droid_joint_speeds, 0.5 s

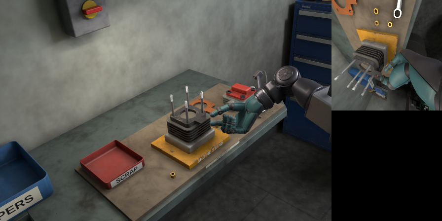R joints 1 99 67 55 -78 108, 681 177 126, 36 93 9, 4 8 -100, 2, tips 15 33 122, 16 63 122, 6 36 87, -9 31 78, -19 32 70. Torso joints 494. Base. Camera 30 644 658, 77 -37 -52, -49 -86 -11

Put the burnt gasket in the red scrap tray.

[-0.04, -0.01, 0.017, -0.01, 0.04, 0.02, 0.98, 0.000, 0.000, 0.000, 0.000, 0.000, 0.000, 0.000, 0.000, 0.000, 0.000, 0.000, 0.000, 0.000, 0.000, 0.000, 0.000, 0.000, 0.000, 0.000]
